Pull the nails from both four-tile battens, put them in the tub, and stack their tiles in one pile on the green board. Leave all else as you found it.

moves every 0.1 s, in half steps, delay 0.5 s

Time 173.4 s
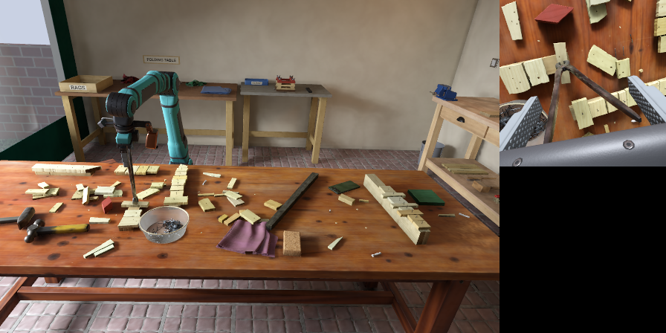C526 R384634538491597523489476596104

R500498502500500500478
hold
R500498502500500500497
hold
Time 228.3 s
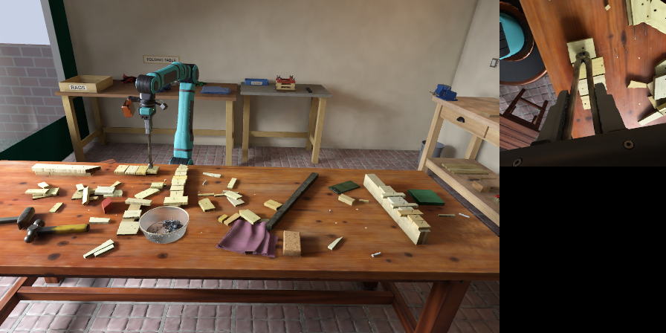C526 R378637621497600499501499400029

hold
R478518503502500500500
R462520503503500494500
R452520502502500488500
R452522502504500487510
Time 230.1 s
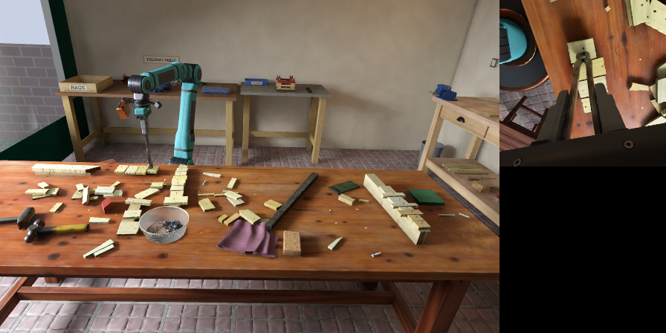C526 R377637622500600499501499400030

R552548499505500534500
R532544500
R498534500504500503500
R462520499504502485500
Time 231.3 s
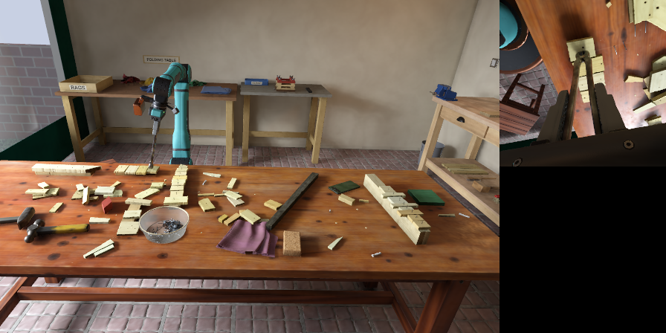C526 R385637622483599499501499400030

R452522500504500485500
R456522502504500485510
R470520502503502490505
R492518503
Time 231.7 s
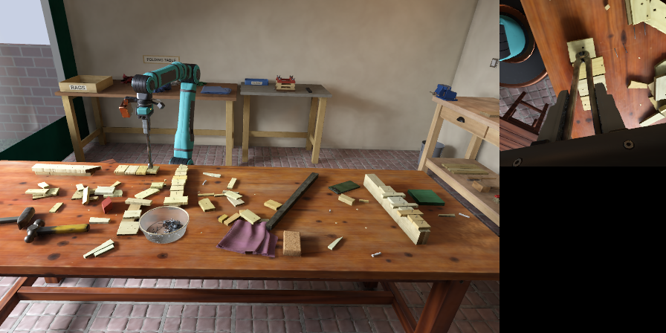C526 R378637621498600499501499400029

R531514502502500512500
R553516501501500522500
R549524502
R533532502500500514465
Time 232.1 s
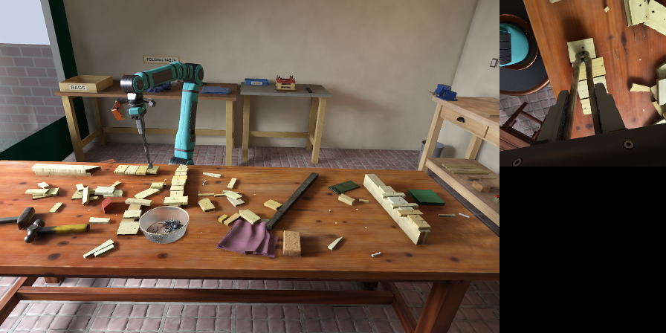C526 R371638621510599499501499400035

R520532499499500510500
R522534501502500512500
R536534499503500522500
R550536499504500530500
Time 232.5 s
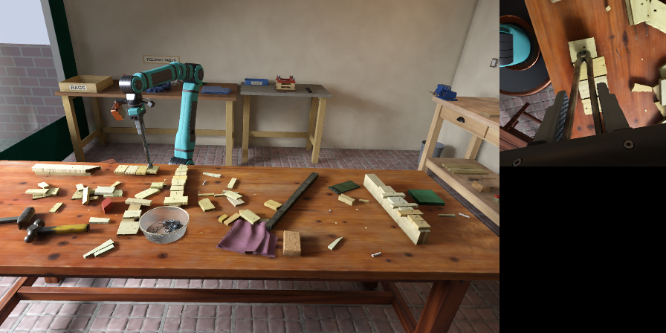C526 R374637622506600500501500400034

R561540500503500538500
R563542502503500540500
R563546502503500540500
R546544500504500530500
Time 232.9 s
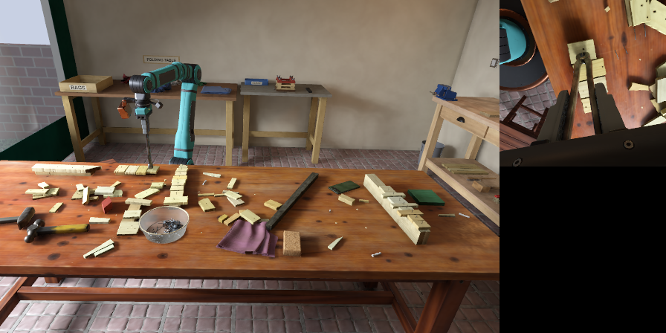C526 R378637622500600499501499400030

R526538500
R488526500504500497500
R454516500504500481500
R427510500504500469500
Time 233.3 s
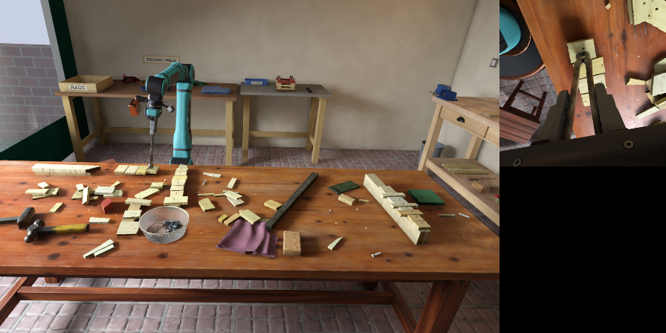C526 R387638622481598499501499400030

R417512501503500465500
R415514499503502465500
R429516499504502471500
R452518500503502479500
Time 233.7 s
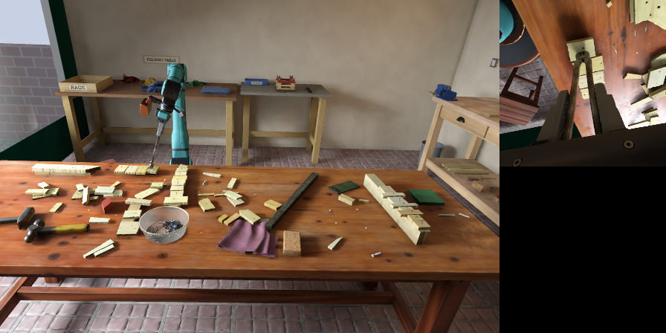C526 R393639622468595498501499400030

R462518501504500485500
R458520502502500488500
R452522502502500486500
R450522501504502485510
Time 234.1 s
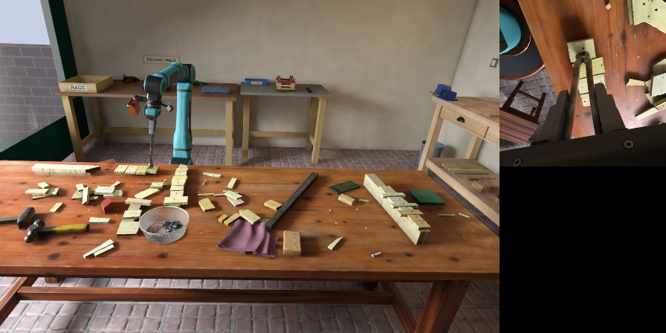C526 R383637622488599499502499400029

R460522501504502487505
R474516501503500490500
R506516501502500498500
R540514501500500514500
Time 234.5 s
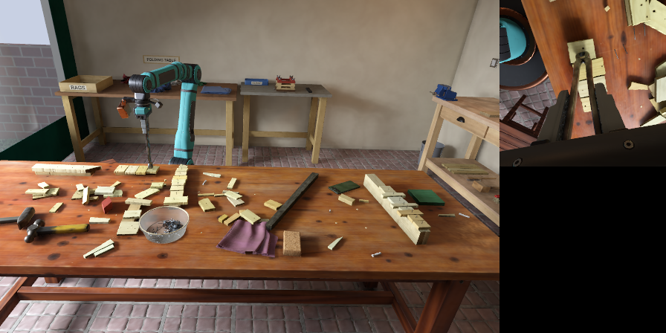C526 R376637622502600499501499400029

R555518501501500522500
R547524502
R529530502500500512465
R518530500499500508500
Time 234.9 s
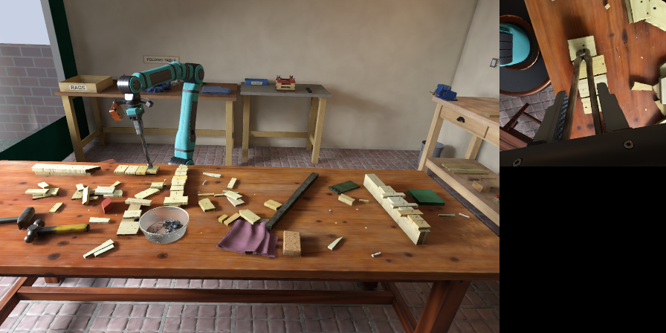C526 R370638622512599500501500400034

R524530499500500514500
R540532501501500524500
R555534501502500532500
R563536502503500538500
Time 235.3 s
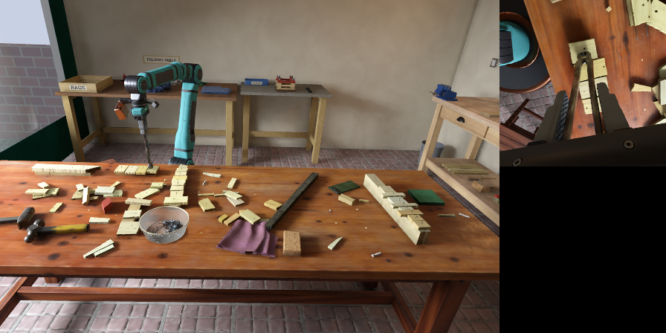C526 R376637622504600501501501400034

R565540501503500540500
R559540500503500536500
R538538501
R508530499505500505500
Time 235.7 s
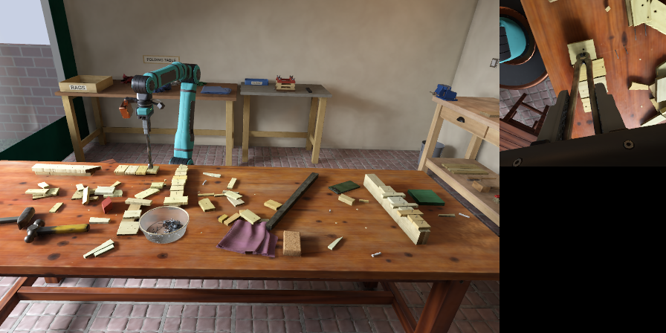C526 R379637622496600499501499400030

R468518500504500487500
R439510500504500473500
R421510501503500465500
R415512499503502463500
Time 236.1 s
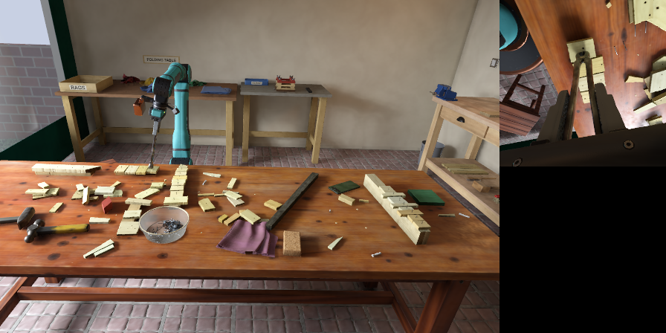C526 R391639622472596498501499400030

R427514500504502469500
R448516501503502477500
R470518502502502488500
R486518502
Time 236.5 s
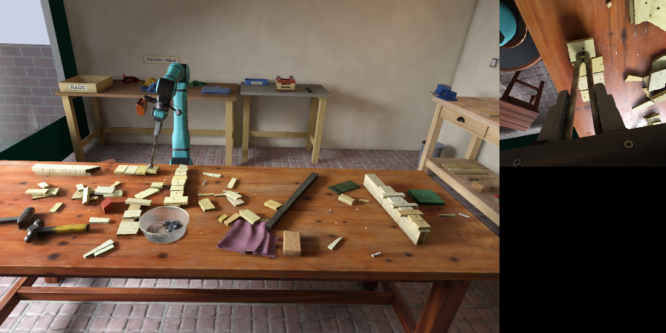C526 R389638622476597499502499400030

R494518501502500500500
hold
hold
hold
